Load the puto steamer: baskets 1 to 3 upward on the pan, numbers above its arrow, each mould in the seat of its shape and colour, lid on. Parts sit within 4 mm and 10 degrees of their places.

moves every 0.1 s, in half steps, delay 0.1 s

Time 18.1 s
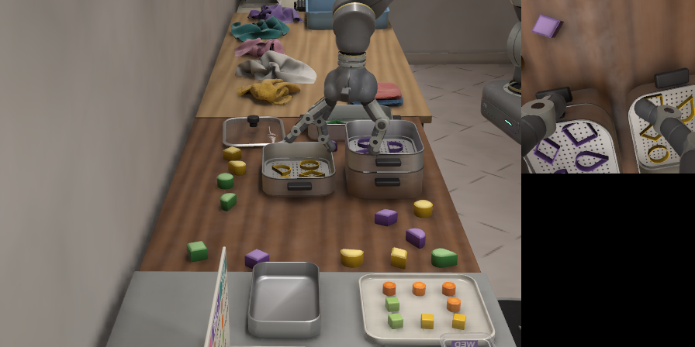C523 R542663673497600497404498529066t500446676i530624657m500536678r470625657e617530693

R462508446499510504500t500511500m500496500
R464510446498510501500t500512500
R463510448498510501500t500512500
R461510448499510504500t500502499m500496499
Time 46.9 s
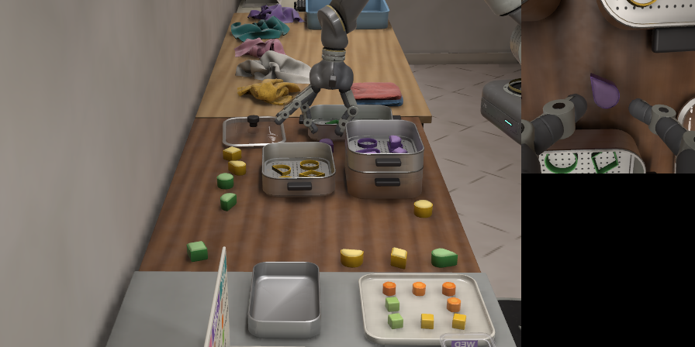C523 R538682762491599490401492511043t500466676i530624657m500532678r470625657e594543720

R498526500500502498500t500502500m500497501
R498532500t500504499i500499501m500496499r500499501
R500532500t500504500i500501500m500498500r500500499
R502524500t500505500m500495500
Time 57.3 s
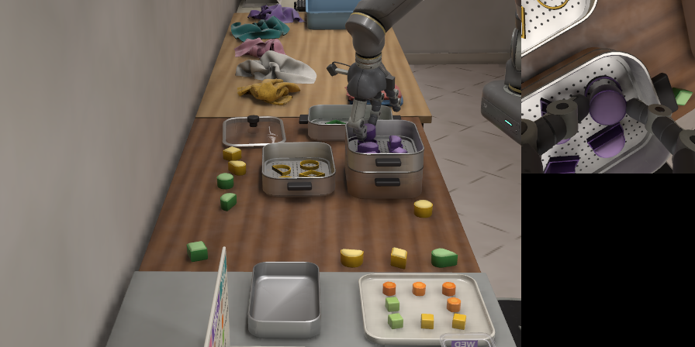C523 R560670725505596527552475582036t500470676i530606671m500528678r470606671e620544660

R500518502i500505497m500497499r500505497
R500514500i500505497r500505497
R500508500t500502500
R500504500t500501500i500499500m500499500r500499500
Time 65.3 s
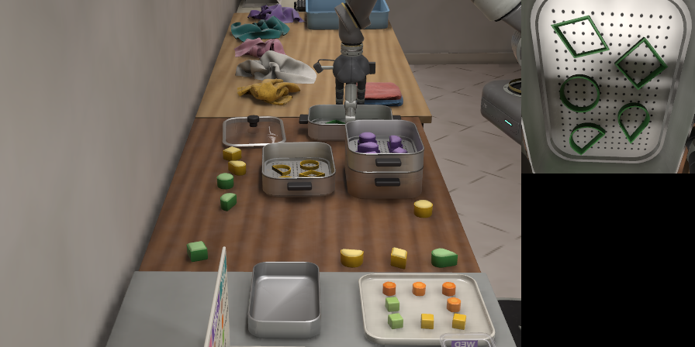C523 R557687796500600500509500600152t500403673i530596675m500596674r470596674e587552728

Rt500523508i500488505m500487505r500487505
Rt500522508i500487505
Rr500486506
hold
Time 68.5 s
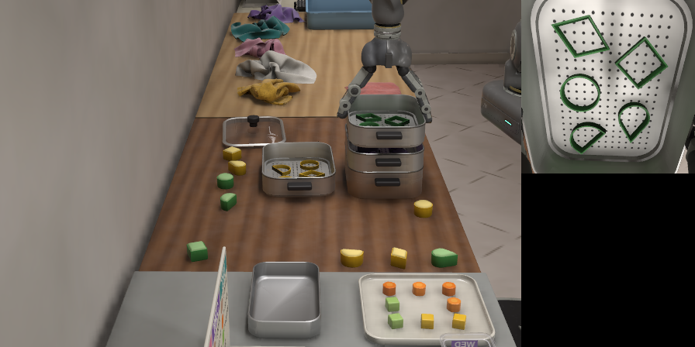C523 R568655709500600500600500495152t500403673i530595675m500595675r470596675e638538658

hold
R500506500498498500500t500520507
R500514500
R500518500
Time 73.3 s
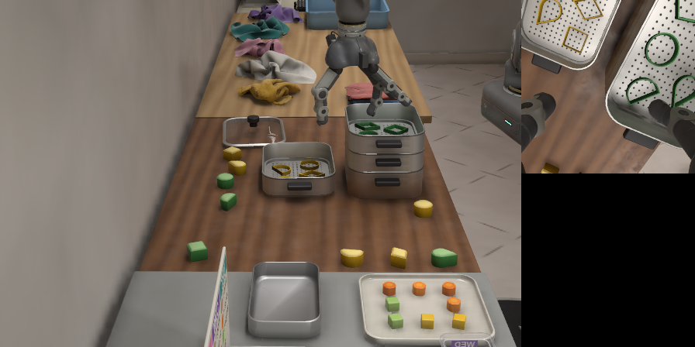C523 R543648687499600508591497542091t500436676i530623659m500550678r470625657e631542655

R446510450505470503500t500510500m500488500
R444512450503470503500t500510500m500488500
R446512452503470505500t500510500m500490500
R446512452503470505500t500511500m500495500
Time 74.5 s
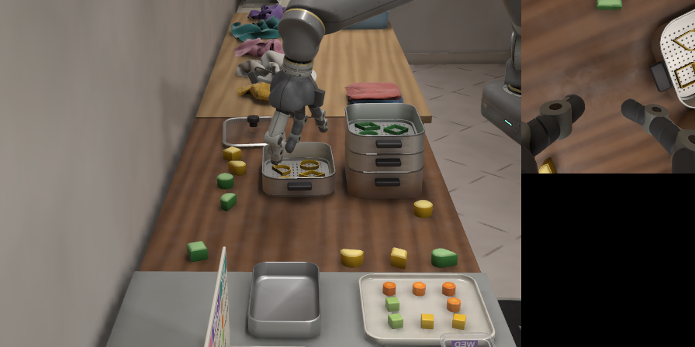C523 R504658652483598514541494591035t500466675i530621661m500524676r470624658e611561646

R448518452501470506500i500504496
R445518454501470506500i500503497
R447518454501472506500i500505496r500503497
R448520452501472506500i500503497
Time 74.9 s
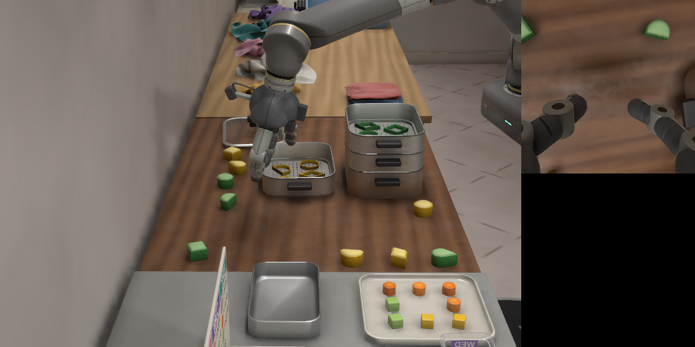C523 R494662642478597511522494597042t500466676i530620661m500531678r470622659e603568646

R447522454501470506500
R447524454501470506500i500505496
R447524454500472508500i500505496
R449524455500472508500
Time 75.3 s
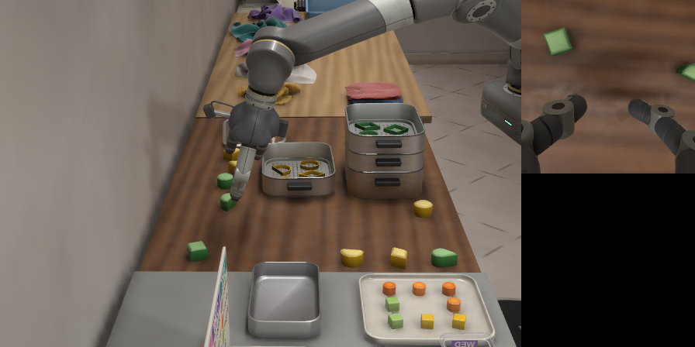C523 R482667632472596507500493600043t500466676i530624658m500531678r470623659e595577647

R449528457499472506500i500501499
R449530457499472506500
R452534460498474508500
R457536463498476508500
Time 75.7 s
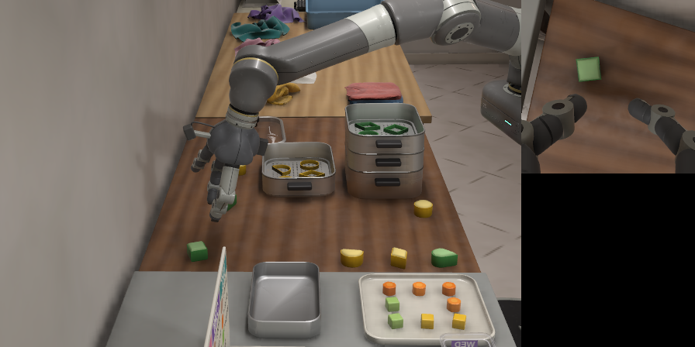C523 R470675621467594500477492597043t500466676i530623658m500531678r470623659e586588650

R466534471499482506500
R474532481499488504500
R484528488498492501500
R493520496498496501500
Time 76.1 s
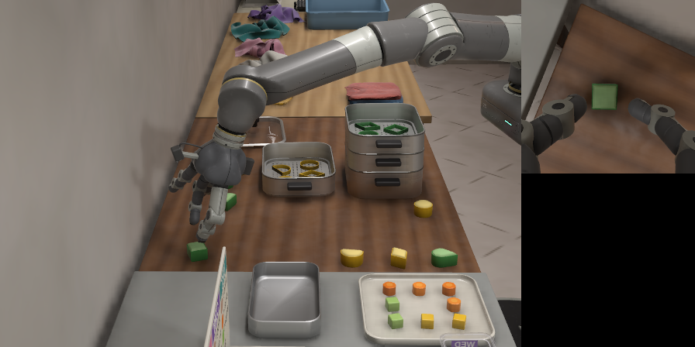C523 R465681617466594497469492595043t500466676i530623658m500531678r470623659e580599653

R496510499
hold
hold
hold
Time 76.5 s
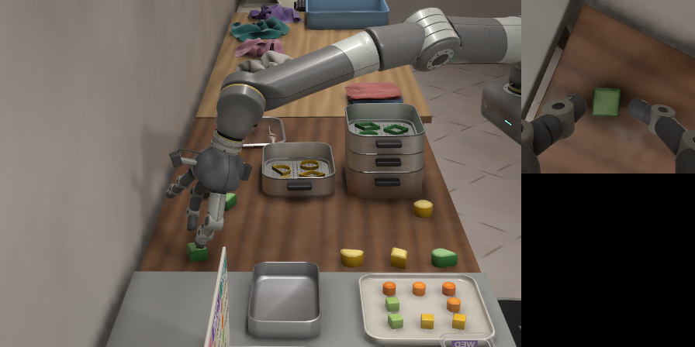C523 R464683616465594496468493595043t500466676i530623658m500531678r470623659e580599653

hold
R500512500502500500500
R498526500r500502498
R498534500t500503499i500500499m500495499r500501499
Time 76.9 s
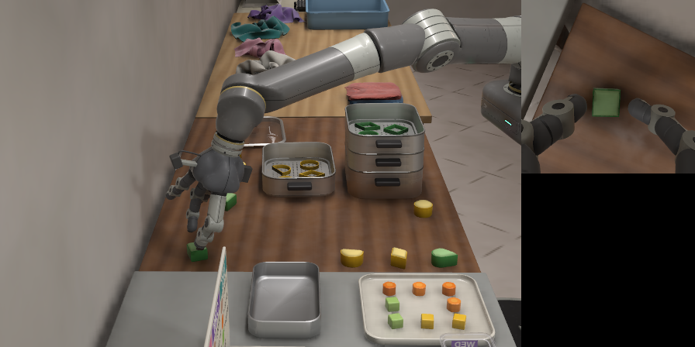C523 R464685616465594497468492595043t500466676i530623658m500531678r470622659e579602653

R500530502t500503500i500501499m500497500r500502498
R500522502t500510500i500502498m500496500
R500514500m500496501
R500508500t500504500
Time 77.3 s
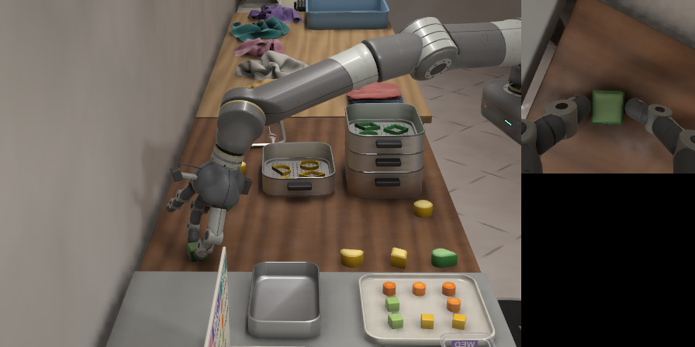C523 R464691616465594497468492595031t500473676i530621660m500528678r470621660e579604653

Rm500498500
Rt500502499i500501499m500493498r500501499
Ri500497502r500497502
Rt500504499i500496504m500492498r500495504
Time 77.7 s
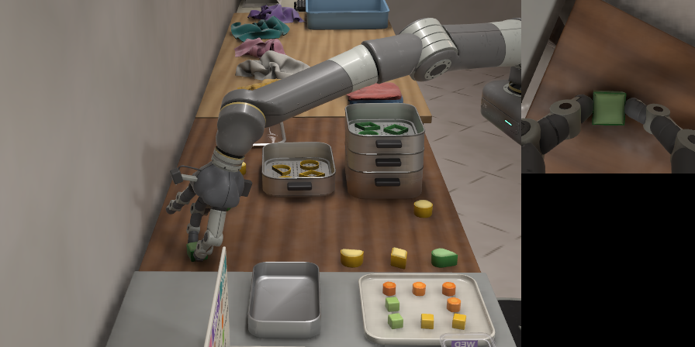C523 R464691616465594497468492595030t500473676i530619662m500527678r470619662e579604653

Ri500496503m500493498r500496503
R503490503i500498501
R510472509500502500500i500497502r500501499
R524454522500508500500i500495503r500502499
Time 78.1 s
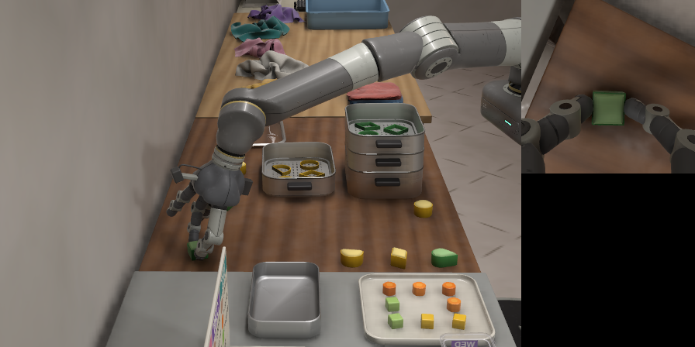C523 R465688617465594497469492595030t500473676i530614666m500526678r470611668e580601652

R543446537502512500500t500505499i500494504
R554444548504516501500
R566442559504520501500i500495503
R574444567504522499500e575412481
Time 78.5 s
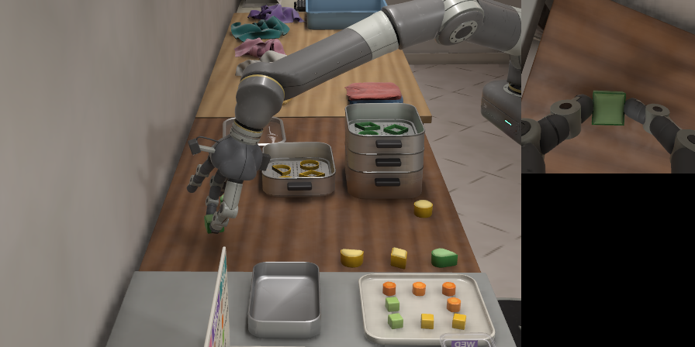C523 R479675630464593503483491598030t500473676i530607670m500526678r470613666e593580647

R581448573504524499500e576422483
R581452573504526499500
R583454575505526497500i500498501r500499501
R582456577505526497500
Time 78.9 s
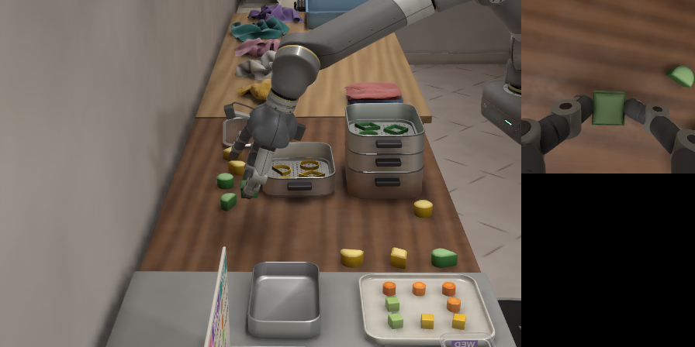C523 R495665644465593510499489599030t500473676i530605671m500526678r470614666e610562646

R582460577507526498500
R585462576507526498500
R585464576505526497500
R584466578504526499500
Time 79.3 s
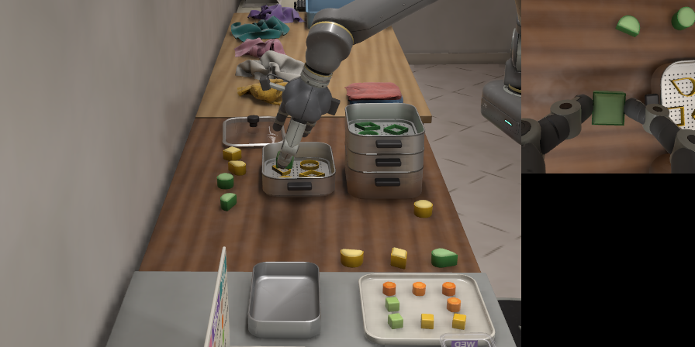C523 R514657661468593518518487597030t500473676i530604672m500526678r470612668e625551648

R584468580505526497500
R584470578505526497500
R584472578507526498500
R586474580507528498500
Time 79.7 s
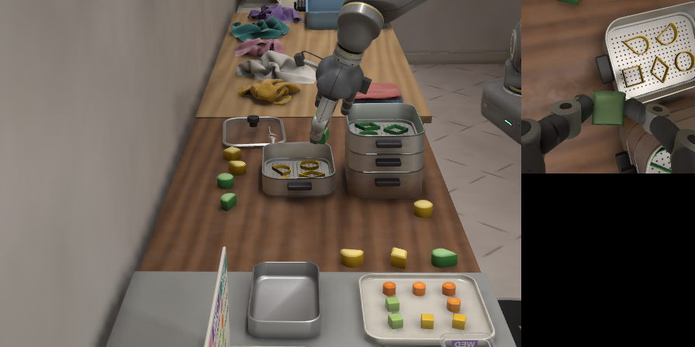C523 R533651679473593526536485592030t500473676i530604672m500526678r470612668e640543651

R586478580505528497500
R586482580505528497500
R586486580505528497500
R586490580505526495500
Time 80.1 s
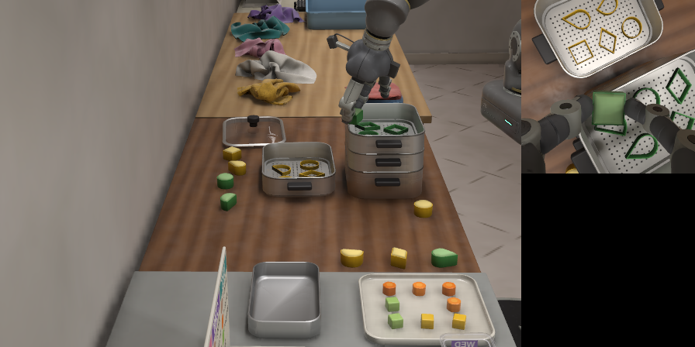C523 R553647696481592533554482582030t500473676i530604672m500526678r470612668e653539654

R586500580505526495500
R582510579505526497500
R572528569505524497500
R557544555505520497500
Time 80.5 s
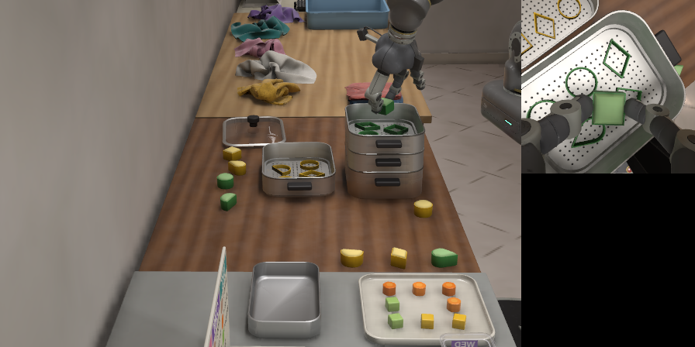C523 R571650713489592537568480570030t500473676i530604672m500526678r470612668e659540653

R531542532502512499500
R513532513e482502498
R505516503e490500500
R500504500e496502499
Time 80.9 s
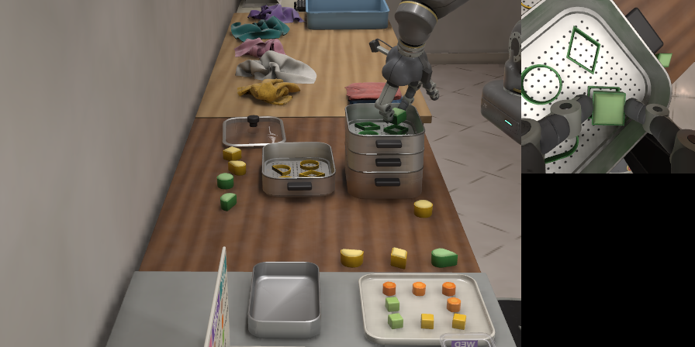C523 R576657718492592539572479566030t500473676i530604672m500526678r470612668e655541651

Re500502500
hold
hold
hold
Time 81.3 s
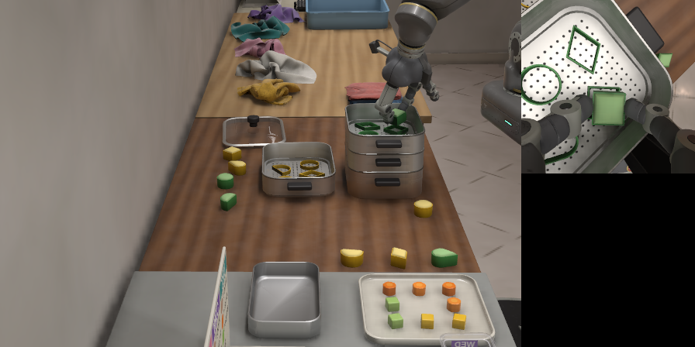C523 R576657718492592539572478566030t500473676i530604672m500526678r470612668e655541651

R500508500t500504499i500501499m500494498r500502499
R500518500502500500500t500503499i500503498m500495498r500503498
R498520500i500505497r500503497
R498518500t500502499i500505497m500496499r500503497
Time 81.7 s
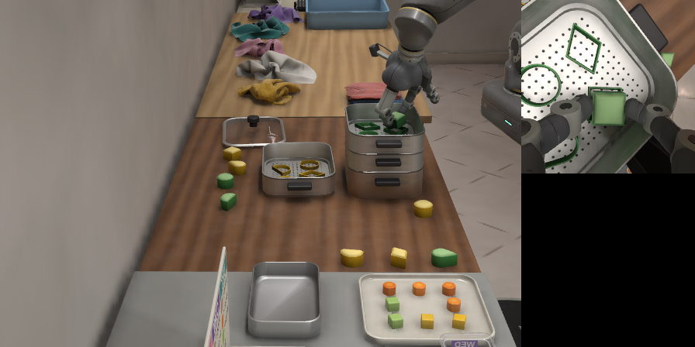C523 R576661717492591540572478566030t500473676i530607670m500526678r470614666e653542650

R500512500i500505497r500503497
R502508500t500502500i500503498m500497500r500505496
R502506500t500501500i500499500m500499500r500503498
Rt500499500i500497502m500501500r500502499
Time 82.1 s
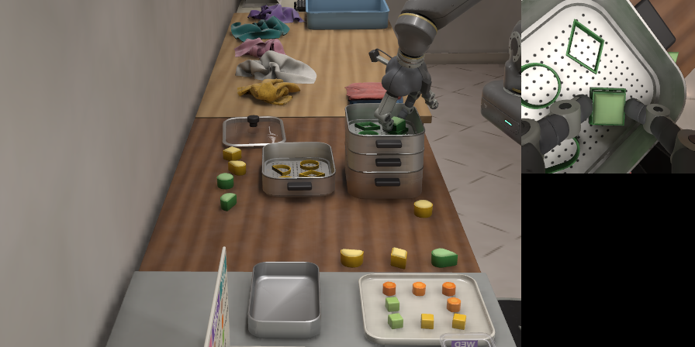C523 R576663717492591540572478566031t500472676i530610668m500527678r470612668e652543650

Rt500498500m500502500
hold
Rt500498500
hold
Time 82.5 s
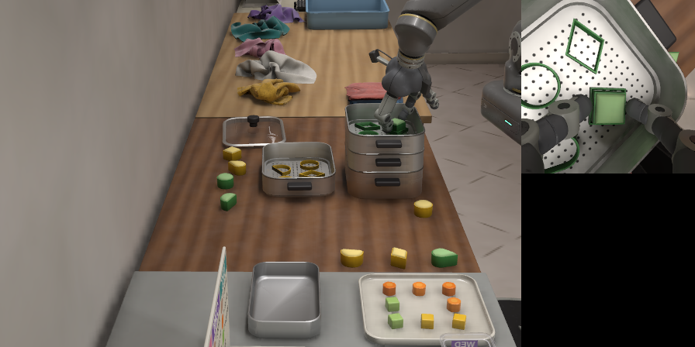C523 R576663718492591540572478566035t500471676i530608669m500529678r470613667e652543650

R500498500
R499480496
R499460485499496498500t500499500i500507495r500505496e534488512
R503446453493488494500i500512492r500508494
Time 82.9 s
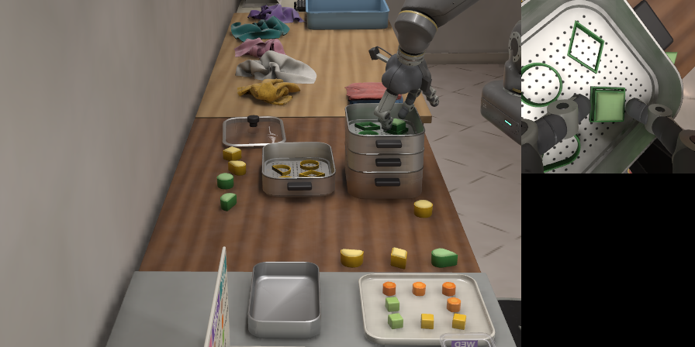C523 R576658716492592539571478567036t500470676i530609669m500529678r470614666e656542651

R505444421489482493500t500497500i500513491m500503500r500509493
R506458397488476491500i500509493r500507494
R505478384486472488500i500505496e539482536
R504496380487470487500e514478536
